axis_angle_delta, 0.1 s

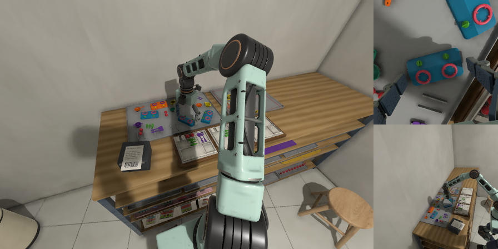R 593 -100 29, 0 0 -100, -81 -59 0, 118. Base. Camera -3 108 602, 67 -23 -70, -33 -94 0

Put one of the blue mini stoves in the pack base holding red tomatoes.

position: 0.0 0.0 -0.3; rotation: -0.45 -0.73 -0.51 0.1
base: 0.0 0.0 0.0
